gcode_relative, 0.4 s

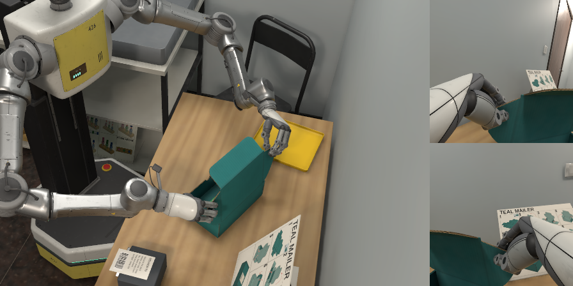R 740 -141 947, 32 69 -65, 93 -9 35, 0, tips 17 43 133, 25 57 136, 6 55 134, -11 53 131. L 766 160 948, 22 -75 -63, -93 3 -36, 0, tips 18 -44 134, 25 -60 135, 7 -56 135, -12 -54 131. Base. Camera 1197 -904 2137, -36 60 -72, 83 56 5

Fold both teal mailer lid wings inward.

T1 G91 G1 X-40.1 Y5.1 Z-17.5 A-2.9 B-9.2 C-0.7 S0.0
T2 G91 G1 X-37.9 Y2.2 Z-17.8 A2.3 B-9.8 C-1.8 S0.0
